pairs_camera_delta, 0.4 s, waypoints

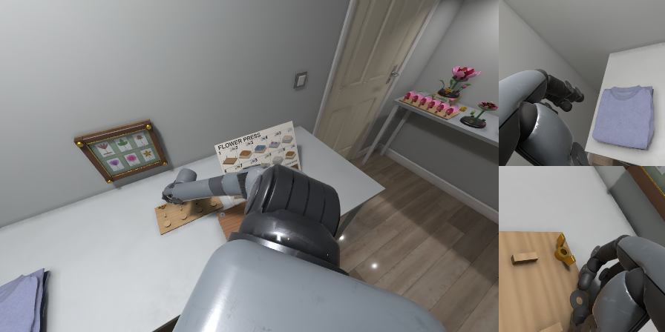R -356 176 912, 1 71 71, -94 -24 26, 8, tips 18 29 107, 25 63 108, 6 44 73, -13 40 65. L -475 193 80, 0 71 70, 94 24 -25, 96, tips 17 13 122, 29 -106 123, 6 -107 125, -18 -107 121. Base. Head -70 45. Camera 772, 0 -71 -70

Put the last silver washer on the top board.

R: position x=+0 y=-1 z=+0 rotation rx=+0.0 ry=+0.5 rz=+0.4 grip=-8 thumb thumb_x=+0 thumb_y=+4 thumb_z=-1 index index_x=+0 index_y=-4 index_z=-1 middle middle_x=+0 middle_y=+0 middle_z=-4 ring ring_x=+0 ring_y=+0 ring_z=-4 | L: position x=-1 y=+1 z=+0 | base forward=+0 left=+0 turn_left=+0.0 | head pan=+0.1 tilt=+0.0
